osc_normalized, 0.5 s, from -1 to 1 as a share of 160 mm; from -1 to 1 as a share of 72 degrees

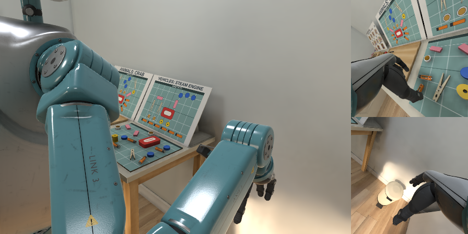R 351 -444 885, 0 0 -100, 100 0 0, 96, tips 15 -12 123, 21 106 124, 4 106 125. L 411 385 819, 0 0 -100, -61 -79 0, 46, tips 15 -2 124, 15 -83 117, 6 -43 74. Base. Camera -80 -613 1242, 67 66 -34, 71 -70 4

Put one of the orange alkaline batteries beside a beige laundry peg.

[0.000, 0.000, 0.000, 0.000, 0.000, 0.000, -1.00, 0.000, 0.000, 0.000, 0.000, 0.000, 0.000, 0.000, 0.000, 0.000, -0.139, 0.042, -0.174, 0.000, -0.002, 0.283, 0.62, 0.010, -0.121, -0.090, 0.007, 0.068, -0.014, 0.000, 0.000, 0.000, 0.000, 0.000, 0.000]
